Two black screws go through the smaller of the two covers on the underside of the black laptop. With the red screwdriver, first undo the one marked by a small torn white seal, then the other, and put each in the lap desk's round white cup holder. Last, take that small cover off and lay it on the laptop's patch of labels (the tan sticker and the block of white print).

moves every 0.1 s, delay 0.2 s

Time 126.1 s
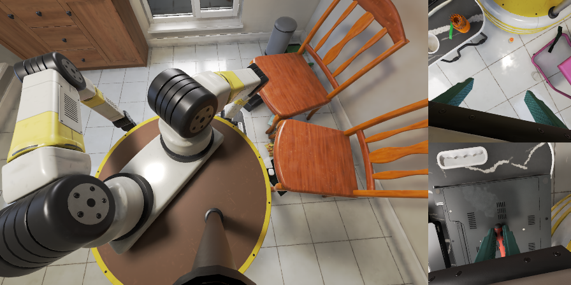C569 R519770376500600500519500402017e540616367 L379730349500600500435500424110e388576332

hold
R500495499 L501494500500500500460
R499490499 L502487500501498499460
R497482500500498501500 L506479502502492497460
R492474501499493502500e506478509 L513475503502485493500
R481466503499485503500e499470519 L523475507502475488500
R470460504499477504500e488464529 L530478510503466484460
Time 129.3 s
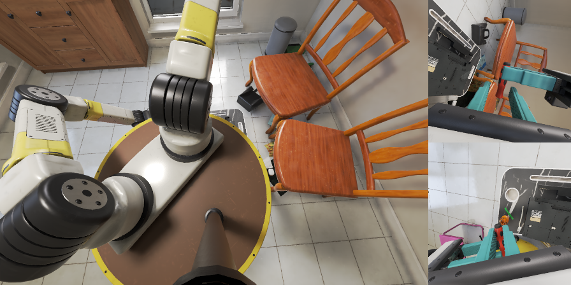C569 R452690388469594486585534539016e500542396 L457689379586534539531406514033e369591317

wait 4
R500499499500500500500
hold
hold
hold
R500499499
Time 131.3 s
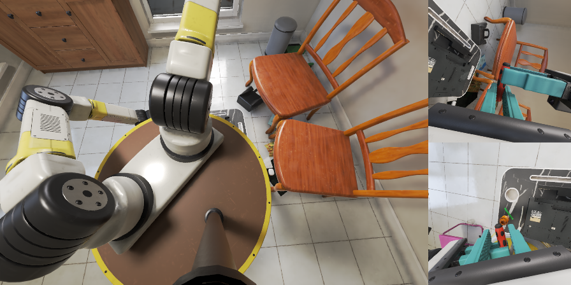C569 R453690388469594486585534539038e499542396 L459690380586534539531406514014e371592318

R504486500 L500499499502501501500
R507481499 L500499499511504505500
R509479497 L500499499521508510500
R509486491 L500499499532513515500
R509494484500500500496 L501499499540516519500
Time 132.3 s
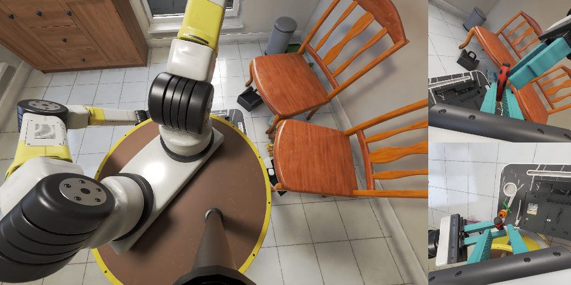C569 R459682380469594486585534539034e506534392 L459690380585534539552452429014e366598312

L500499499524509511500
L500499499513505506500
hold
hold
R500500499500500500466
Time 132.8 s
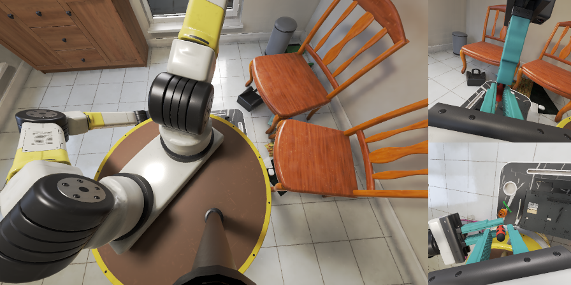C569 R459683380469594486585534539034e507535392 L459690380585534539542501409014e363603306

hold
R500499499
hold
hold
hold
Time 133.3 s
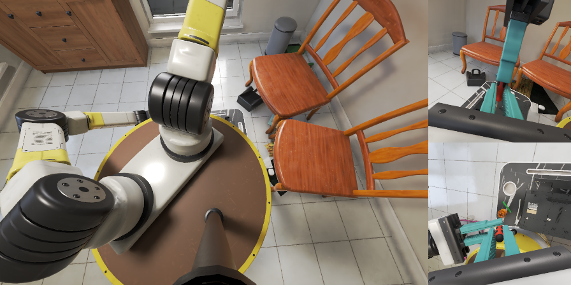C569 R459683380469594486586534539017e507535392 L459690380585534539542500409014e363603306

hold
hold
L501500500500500500526
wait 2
L501499499
hold
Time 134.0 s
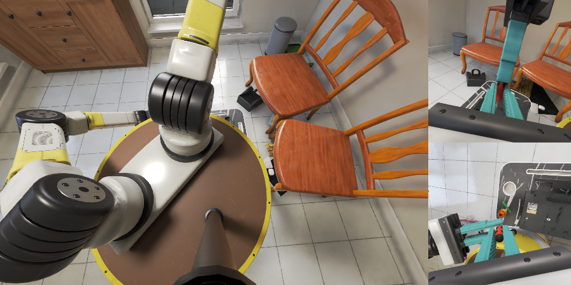C569 R459683380469594486586534539016e506535392 L459690380585534539542500409020e363603306

hold
R501500500 L499499499
R504501501 L496498497
R508503502 L490495494
R514507504500503499500 L483492491
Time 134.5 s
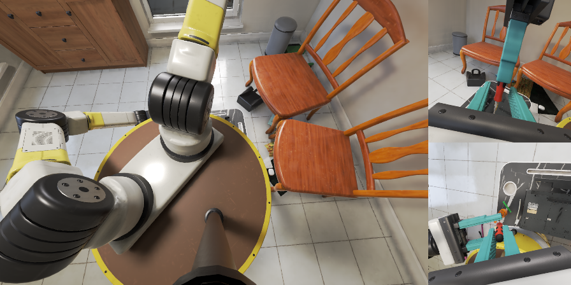C569 R459683380469594486585534539016e507535392 L459690380585534539542500409040e363603306

R517512504498508498500 L476490488
R516519500496519495500 L471488485
R512526494494531491500 L467485483
R508531489492540489500 L462484481
R506534487492545489500 L459483480
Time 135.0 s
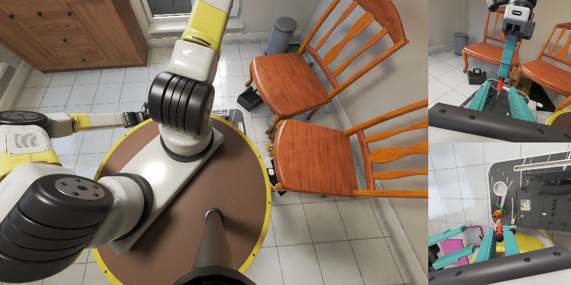C569 R466690381471595487593531518016e511540393 L447685374585534540542500409040e356597301

R505535486492547489500 L458482479
R506534485493547489500e528552496 L457482478
R505534485495547489500 L457482479
R505534485496548490500 L458482479
R505535486498548491500 L459483480
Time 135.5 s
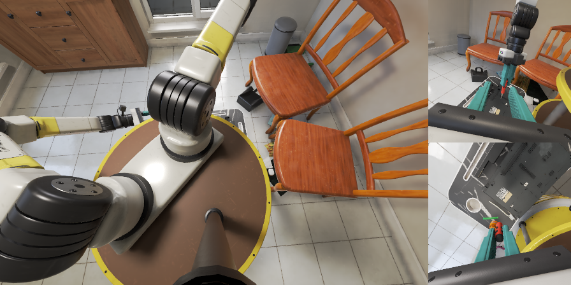C569 R470710374483598492577508436016e520563394 L424676364585534540542500409040e346583290

R505534486499548491500e535568467 L463485482e492484482
R505534486500548492500 L474489486
R505534487501545493500 L484493491
R504533489502537494500e513554464 L493496495
R502531492502527496500e506545469
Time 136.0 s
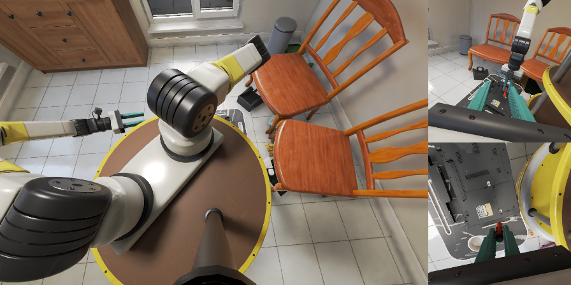C569 R472729366495600497496497400016e538598379 L405668355585534539542500409040e340572281

R502529496502514498500e499531480
R501525499502505499500
R500518499501501500500
R500510499
R500504500
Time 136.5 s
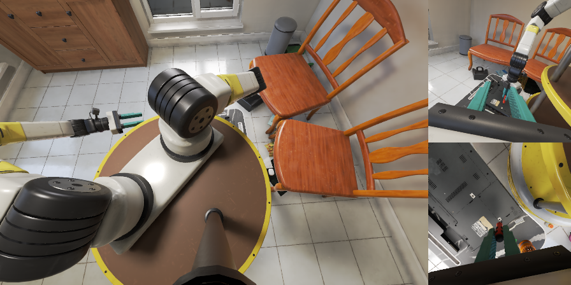C569 R473745364500600500462500407016e540619366 L404668355585534539542500409040e340571280

hold
R500499499
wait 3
L500499499
hold
hold
R500502500
R500505500 L500499499
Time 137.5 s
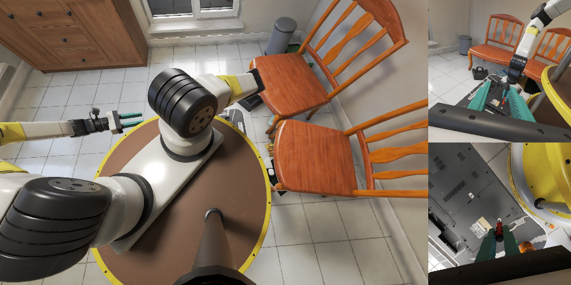C569 R473747364500600500463500407016e539620366 L404668355585534539542500409040e340571280

R500507500
R500508501
R499507500
R499505500e493501505
R500503500e492497509
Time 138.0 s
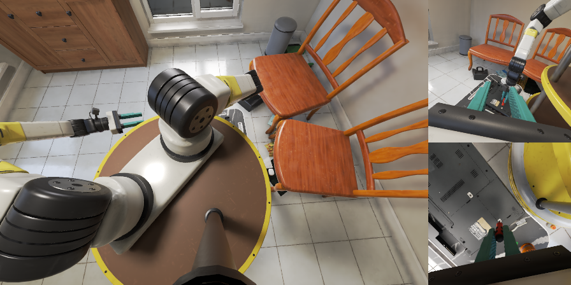C569 R473750364500600500463500407016e538622365 L404668355585534539542500409040e340571280

R500503500e492497509
hold
hold
R501503499
hold
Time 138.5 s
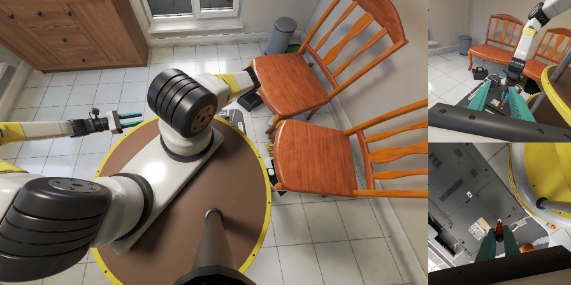C569 R473751364500600500463500407016e535621369 L404668355585534539542500409040e340571280

hold
hold
hold
R500503499500478500500
R500504499500456500500e468482535
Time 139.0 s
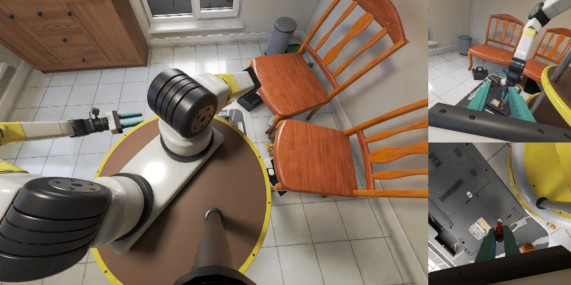C569 R473751364500600500463500407016e535621369 L404668355585534539542500409040e340571280

R500504499500448500500e460480537
R501504499500448500500e457482533
R501504499500448499500e453483530
R501504499500447499500e450485526
R501504500500447499500e449487522
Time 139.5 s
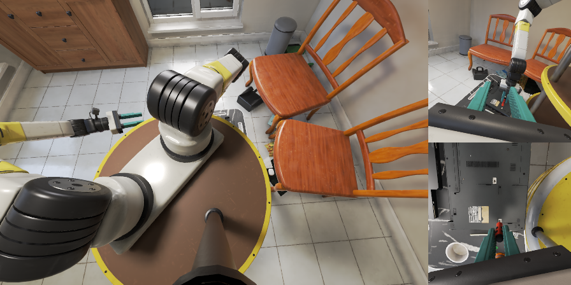C569 R473751364499600500541501409016e521612383 L404668355585534539542500409040e340571280

R501503500500447500500
R501503500500447500500
R501503500501448499500
R501503500501448499500
R501503500501448500500
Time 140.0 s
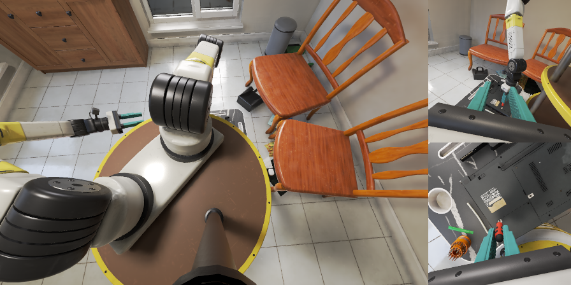C569 R473751364499600500599500484016e496604395 L404668355585534539542500409040e340571280

R500503501500448500500e456500498
R500504500500448500500e456502496
R500504500501448500500e455503493
R500504500501448500500e456505490
R499503500501448500500e456506487
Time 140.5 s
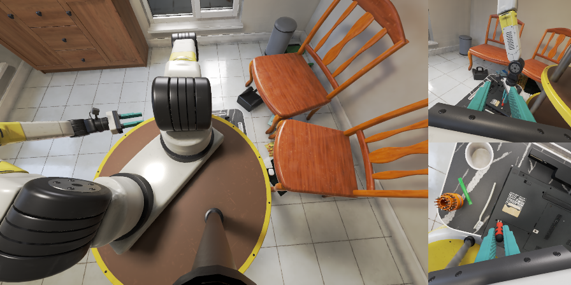C569 R474751364500600500568501573016e472601396 L404668355585534539542500409040e340571280

R499503500501448500500e456508484
R499504500501448500500e456509481
R499504500500448500500
R499504500500448500500
R499504499501448500500
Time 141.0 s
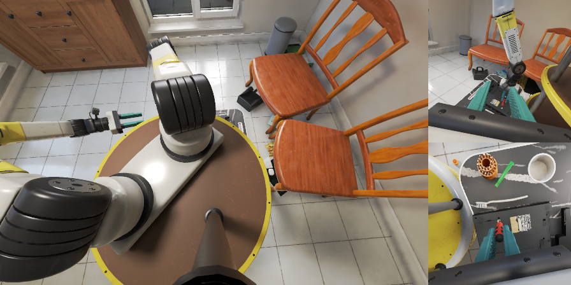C569 R474751364500600500477500597016e449603390 L404668355585534539542500409040e340571280

R499504499501448500500
R499504499500452500500
R499503499500470500500
hold
hold
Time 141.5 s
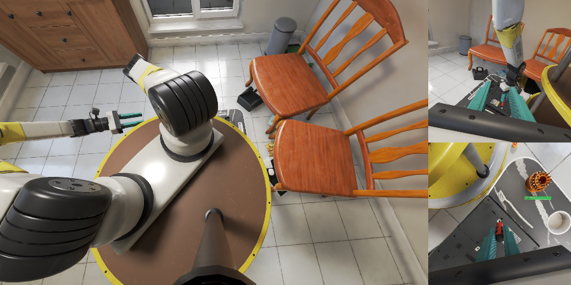C569 R474751365500600500408500540016e426610374 L404668355585534539542500409040e340571280

R500504499500500501500
hold
hold
hold
hold
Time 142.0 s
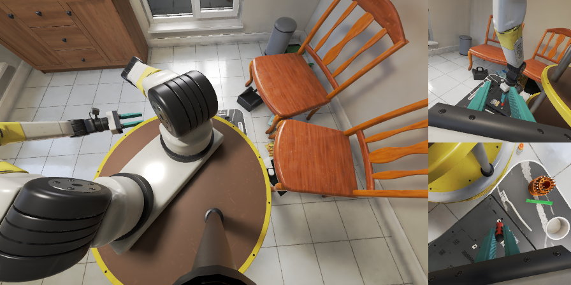C569 R474751365500600500407500536016e424611371 L404668355585534539542500409040e340571280

hold
hold
R500500499
R501497498500504500500
R501496498500522500500
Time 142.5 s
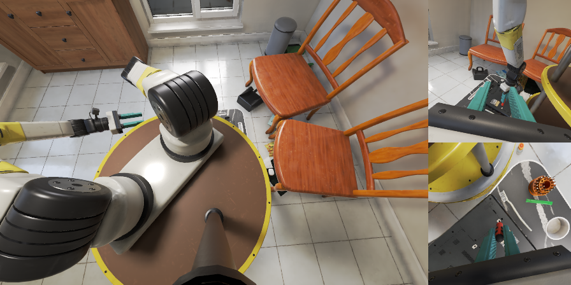C569 R474751365500600500407500536016e424611371 L404668355585534539542500409040e340571280

R501498499500542500500
R500499499500551501500
R500499499500552501500
R500499499500551500500e545488530
R500499499499551500500e546490525
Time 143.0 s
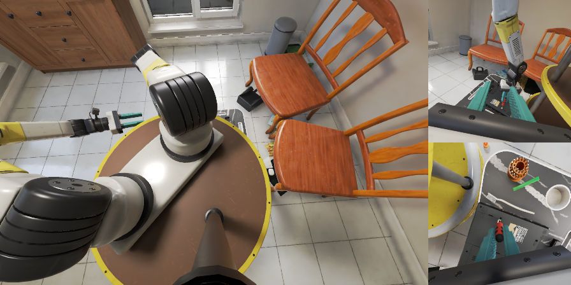C569 R474750364500600501446499584016e435606381 L404668355585534539542500409040e340571280

R500499499499552501500e544493520
R500500499500551501500e543495516
R499500500500551500500e543497513
R499499500500551500500
R500499500500551501500
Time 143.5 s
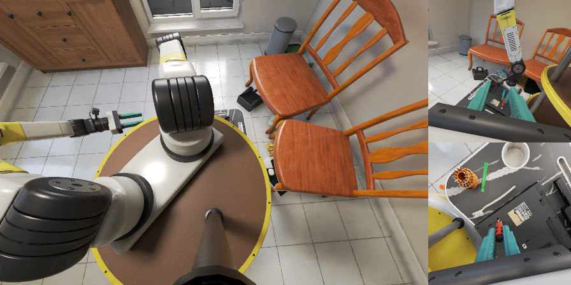C569 R474750364500600500540500592016e458601393 L404668355585534539542500409040e340571280

R500499499500551501500
R500500499500551500500
R499500500500551500500
R499500500500551501500
R500499500500551501500e549508493
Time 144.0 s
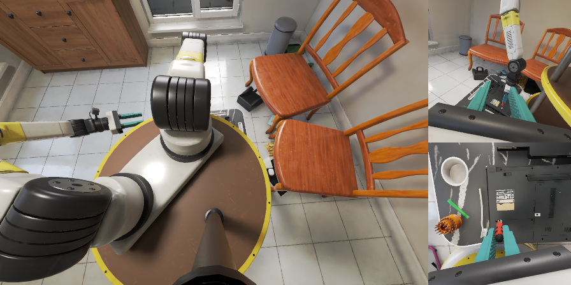C569 R473750364500600500598500517016e481601397 L404668355585534539542500409040e340571280

R500499500500551500500e549511489
R500500500501551500500
R500500500501550500500
R500499500500550501500
R501499500500551501500e546519472
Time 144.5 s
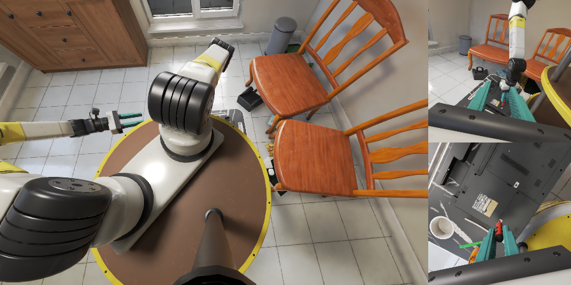C569 R473751364500600500569500428016e506606392 L404668355585534539542500409040e340571280

R501500500501551500500e545523466
R500500500501551500500e540524463
R500500500501548500500e533523463
R501502500500529500500e518517476
R500505500500506500500e501507494
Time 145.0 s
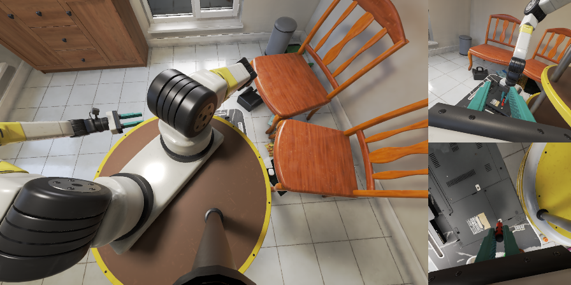C569 R473751364500600500479500402016e530616376 L404668355585534539542500409040e340571280

R499504499501478500500e483493517
R499504499501455501500e468483533
R499504499500445501500e458479538
R499504499500443500500e453481535
R500504499500443500500
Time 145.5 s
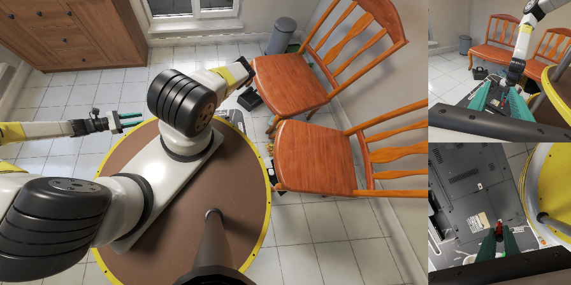C569 R473751364500600500505500400016e528616377 L404668355585534539542500409040e340571280

R500504499500443500500
R500504499500443500500
R500504499500443500500e448491514
R500504499500443500500
R500504499500443500500
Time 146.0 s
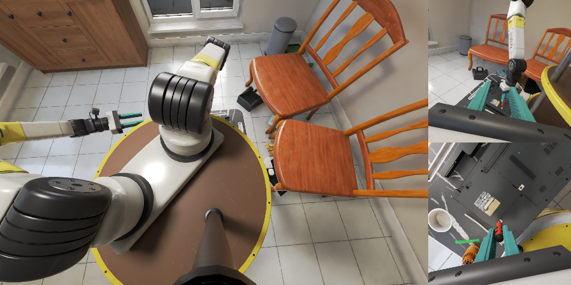C569 R473751364500600500589500455016e502606393 L404668355585534539542500409040e340571280

R500504499500443500500
R500504500500443500500
R500504500499443500500
R500504500499443500500e456503493
R500504500500443500500
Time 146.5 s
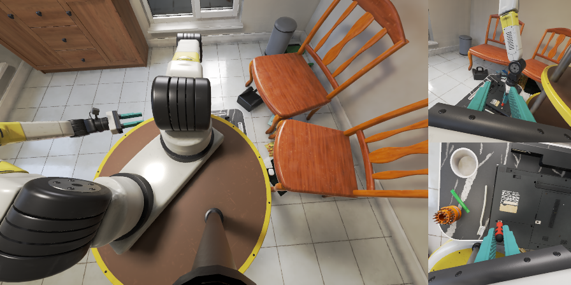C569 R473751364500600500584500554016e476602396 L404668355585534539542500409040e340571280

R500504499500443500500
R500504500500442500500
R500504500500442500500
R500504500500443500500
R500504500500443500500e458514472
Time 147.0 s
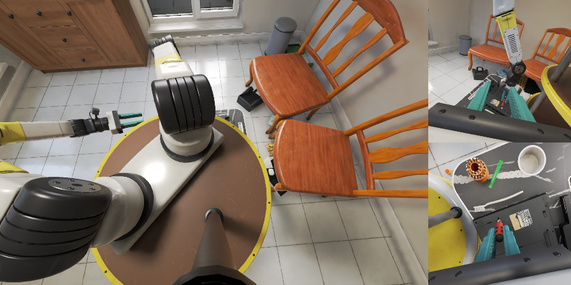C569 R474751364500600500494500600016e452603391 L404668355585534539542500409040e340571280

R500504500500443500500
R500504500500443500500
R499504500500443499500e463520460
R499504500500443499500e478513473
R499504500499443499500e492506489
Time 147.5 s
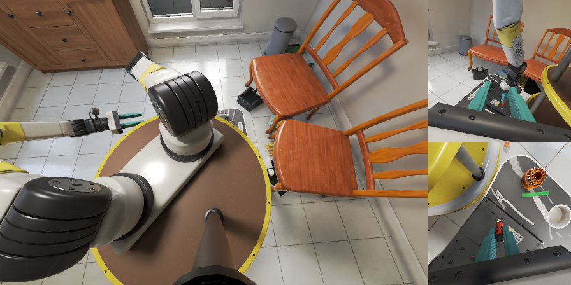C569 R474751364499600501411499545016e429609376 L404668355585534539542500409040e340571280

R500504500499443500500e500503498
R500504500500443500500e499504496
R500504500500443500500e488512479
R499504500500443500500e478521459
R499504500500447500500e478525452
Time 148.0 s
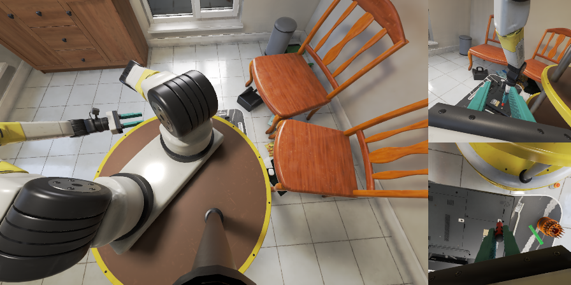C569 R474751364500600501416500446016e422613368 L404668355585534539542500409040e340571280

R499504500500466499500
R499504500500487499500
hold
R500504500
R500503500
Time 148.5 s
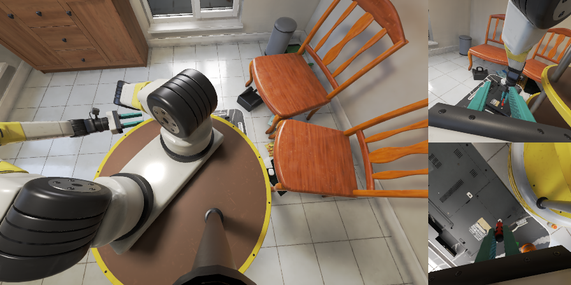C569 R473751364500600500462500408016e413620352 L404668355585534539542500409040e340571280

R500500500
R499497500500502500500
R499496501500522500500
R500497501500544500500
R501499501500553500500
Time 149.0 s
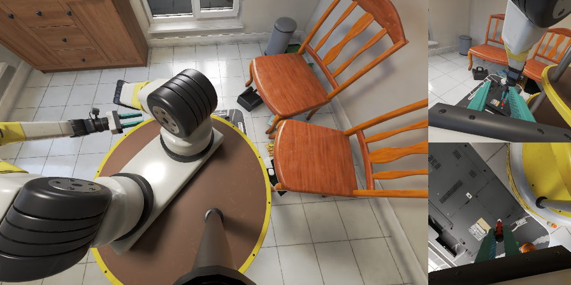C569 R473750364500600500457500410016e413620352 L404668355585534539542500409040e340571280

R501499501500554500500e535475551
R501499501499554500500e541477549
R501499500499555501500e543481542
R501499500500555501500e544485536
R501499500500554500500e545487531
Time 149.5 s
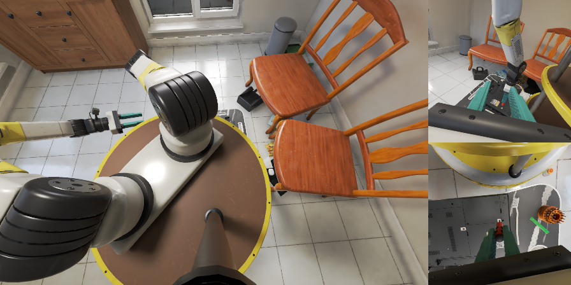C569 R473750364500600500401500489016e428608376 L404668355585534539542500409040e340571280

R501499499500554500500
R501499499500555500500
R501500499500555500500
R501500499500554501500e548496515
R500499498500554501500e550498512
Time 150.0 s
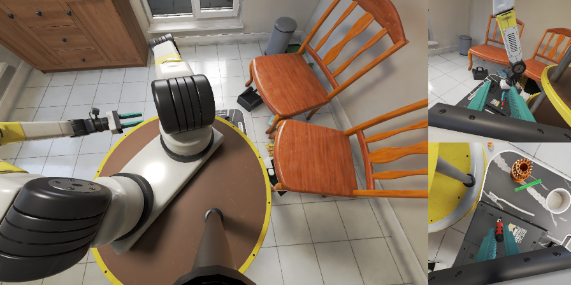C569 R474750364501600501441500581016e452602391 L404668355585534539542500409040e340571280

R500499498500555501500
R500500499500555501500
R500500499500554501500
R500499499500554500500e546505498
R499499499500554500500e548507495
